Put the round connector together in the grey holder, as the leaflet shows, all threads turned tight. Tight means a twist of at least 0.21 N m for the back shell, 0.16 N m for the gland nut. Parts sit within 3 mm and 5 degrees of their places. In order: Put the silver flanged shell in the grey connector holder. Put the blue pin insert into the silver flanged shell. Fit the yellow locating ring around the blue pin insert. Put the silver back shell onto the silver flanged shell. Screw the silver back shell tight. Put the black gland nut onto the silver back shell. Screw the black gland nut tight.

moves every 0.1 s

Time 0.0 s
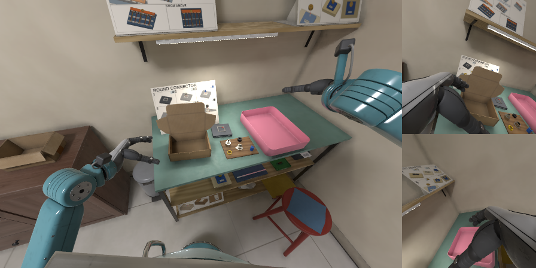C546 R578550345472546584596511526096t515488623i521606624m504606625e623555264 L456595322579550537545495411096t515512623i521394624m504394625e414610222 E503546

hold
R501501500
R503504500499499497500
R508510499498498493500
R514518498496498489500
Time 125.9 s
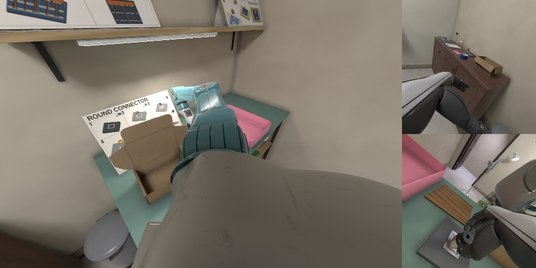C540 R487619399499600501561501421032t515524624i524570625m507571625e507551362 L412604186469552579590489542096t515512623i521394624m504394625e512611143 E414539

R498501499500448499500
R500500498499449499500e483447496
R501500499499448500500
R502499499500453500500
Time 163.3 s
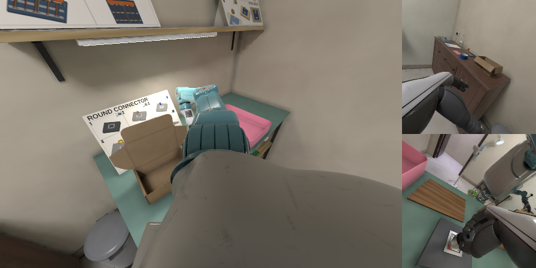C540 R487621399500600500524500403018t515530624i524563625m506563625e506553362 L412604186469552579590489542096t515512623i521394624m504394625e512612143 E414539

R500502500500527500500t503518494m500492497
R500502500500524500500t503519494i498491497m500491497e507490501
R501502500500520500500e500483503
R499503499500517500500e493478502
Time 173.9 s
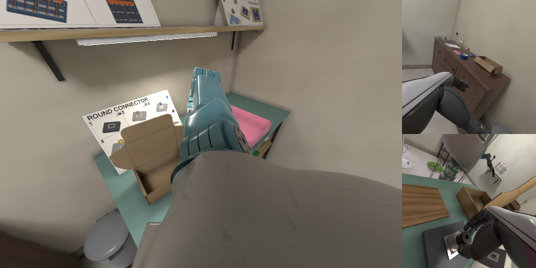C540 R487620399499600500468500405032t514524624i524571625m507570625e503539363 L412604186469552579590489542096t515512623i521394624m504394625e512612143 E414539

R500500500500478499500e509520500
R500500500500482499500m500501500e513521500
R500500501500488500500e511517499
hold
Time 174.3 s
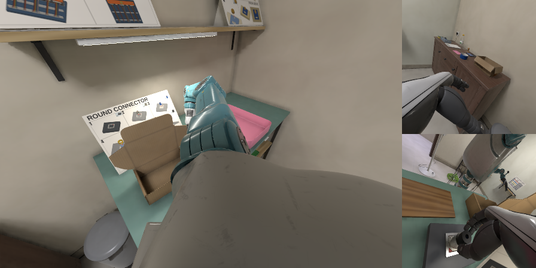C540 R487620399499600500490500401032t515524624i524571625m507571625e507547363 L412604186469552579590489542096t515512623i521394624m504394625e512612143 E414539

hold
hold
hold
Rt500505500i500496500m500495500
Rt500510500i500490500m500489500
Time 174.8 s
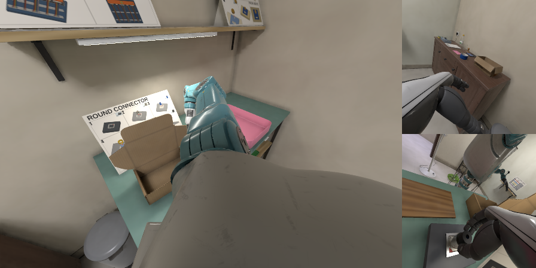C540 R487620399500600500490500401027t515526624i524569625m507568625e507548363 L412604186469552579590489542096t515512623i521394624m504394625e512612143 E414539

Rt500510500i500490500
Rt501503499i500501500m500499499
Rt502516494i499496498m499495496
Rt504529488i498489495m499488493
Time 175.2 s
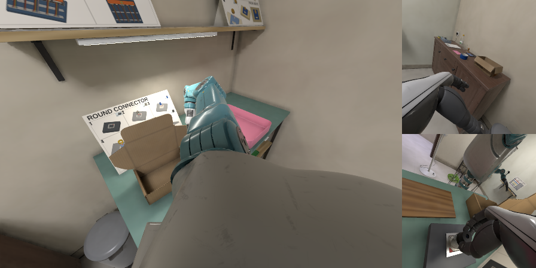C540 R487620399500600500490500401020t515531623i524566625m506565625e507548363 L412604186469552579590489542096t515512623i521394624m504394625e512612143 E414539

R500500500500500500500t504533486i498484495m499484493
Rt504532486i498482494m499483493
R500500500500502500500t504529488i497483495m499485494
R500501500500505500500t503521492i497487496m500489496
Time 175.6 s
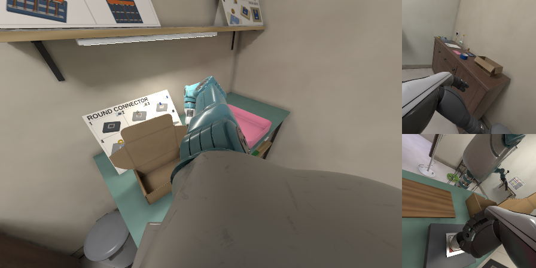C540 R487620399500600500488500401017t515532623i524565625m506563624e507548363 L412604186469552579590489542096t515512623i521394624m504394625e512612143 E414539

R500502499500507500500e497494500
R501502499500508500500e492488502
R501502500500509500500t504526490i498486496m499488495e491489501
R501502500500509500500t505530488i498485495m499486494
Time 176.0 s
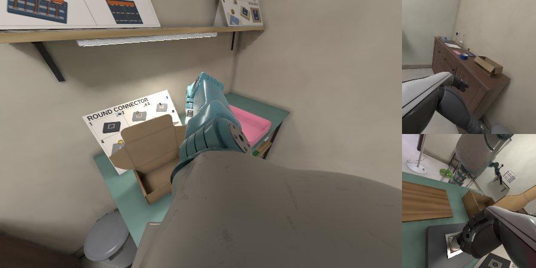C540 R487621399500600500476500403017t512531623i524564625m506563624e505544363 L412605186469552579590489542096t515512623i521394624m504394625e512612143 E414539

R501502500500509500500t507533485i498484494m499485493
R500502500500509500500
R500502500500509500500t509532486i497484494
R500502499500509500500
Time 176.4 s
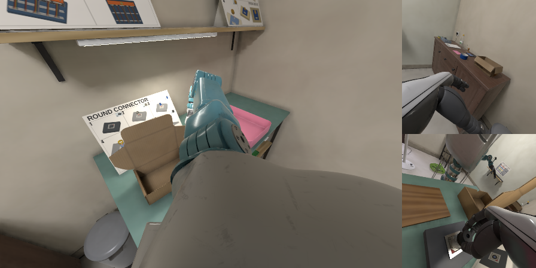C540 R487621399500600500464500407016t510532623i525563624m505563624e504542363 L412605186469552579590489542096t515512623i521394624m504394625e512612143 E414539

R500502499500509500500
R500501499500509500500t511532485
R500502500500509500500
R500502500500509500500
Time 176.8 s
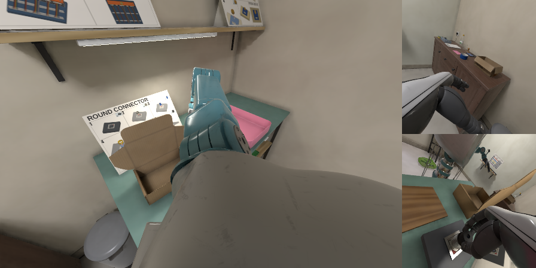C540 R488621399500600500452500412016t510532623i525563624m505564624e503539363 L412604186469552579590489542096t515512623i521394624m504394625e512612144 E414539

R500501500500509500500t512532486m500484493
R500501500500509500500
R500502500500508500500
hold
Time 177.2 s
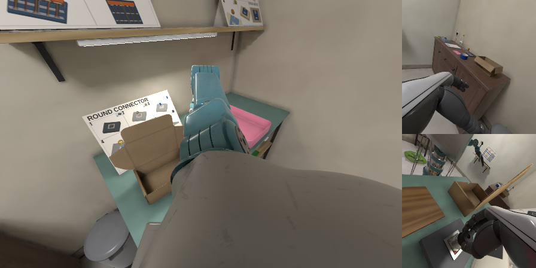C540 R488621399500600500443500418016t510532623i525562624m506564625e503536363 L412604186469552579590489542096t515512623i521394624m504394625e512612144 E414539

Rt514532486
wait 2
Rt507517495i498493498m500491497
Rt499500500i500499500m500499500
Rt499499500i500501500m500501500
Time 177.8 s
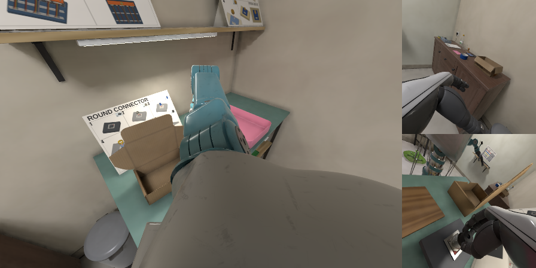C540 R488621399500600500443500418018t510531623i525563624m506565625e503536363 L412604186469552579590489542096t515512623i521394624m504394625e512612144 E414539

Rt500499500i500502500m500501500
R499500500t501499500i500502500m500502500
R499499500t501498500i500503500m500502500
R500497500t502490500i500510500m500509500
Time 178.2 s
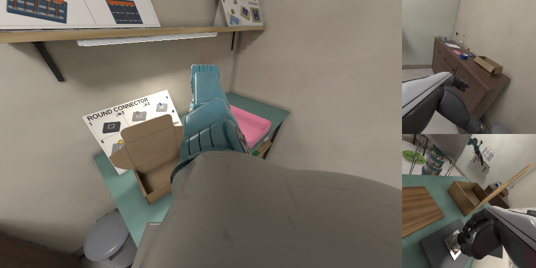C540 R488621399500600500442500418023t510528624i525566624m506567625e503536363 L412604186469552579590489542096t515512623i521394624m504394625e512612143 E414539

R500495500501500501500t504484500i499516501m500514500
R500487500502501504500t504482501i499518501m500516500
R502477500505501507500t503489500i499510500m501509500
R507466504512498509500t501495500
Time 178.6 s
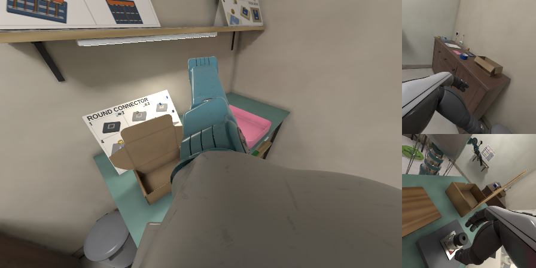C540 R488616399495600504442500419058t514511624i524584625m506584625e501528362 L412604186469552579590489542096t515512623i521394624m504394625e512612143 E414539

R513459510518495511500
R519458514523492512500
R523461515525490512500
R525464509521494518500
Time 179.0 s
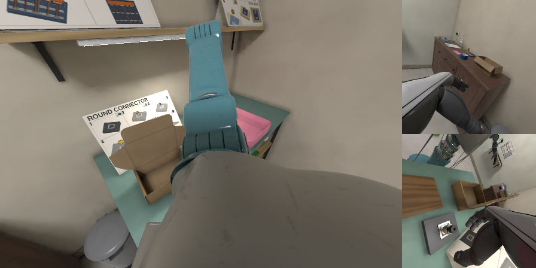C540 R494598405476591534449518416059t514510624i524584625m507584625e504509356 L412604186469552579590489542096t515512623i521394624m504394625e512612143 E414539

R524468501515499525500
R521474494508503529500
R517479490502504529500
R511485491499503523500
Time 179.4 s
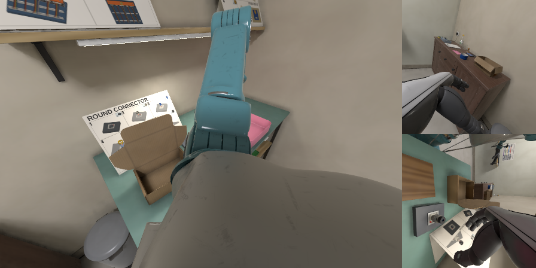C540 R502585404444568547441507420059t514509624i524584625m507584625e521505352 L412604186469552579590489542096t515512623i521394624m504394625e512612143 E414539

R507491493498502515500
R503496496499501508500
hold
hold
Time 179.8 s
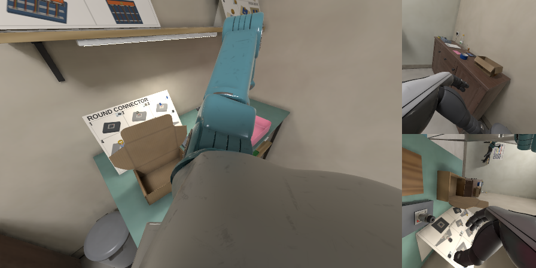C540 R504582402436560548439497421059t514509624i524584625m507584625e526507352 L412604186469552579590489542096t515512623i521394624m504394625e512612143 E414539

hold
hold
hold
hold
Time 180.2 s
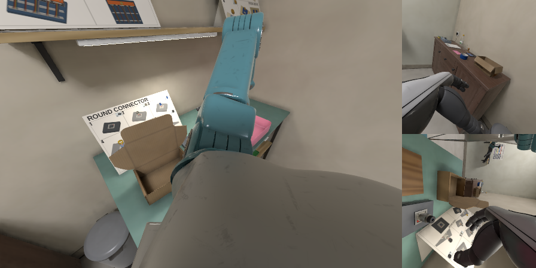C540 R504582402436560547439497421059t514509624i524584625m507584625e526507352 L412604186469552579590489542096t515512623i521394624m504394625e512612143 E414539

hold
hold
hold
hold
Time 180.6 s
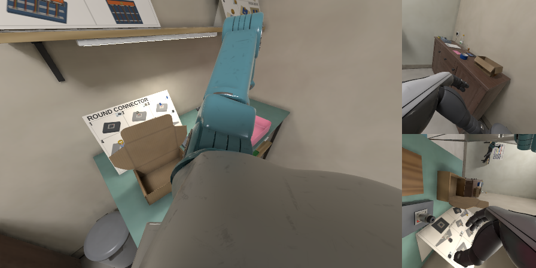C540 R504582402436560547439497421059t514509624i524584625m507584625e526507352 L412604186469552579590489542096t515512623i521394624m504394625e512612143 E414539

done
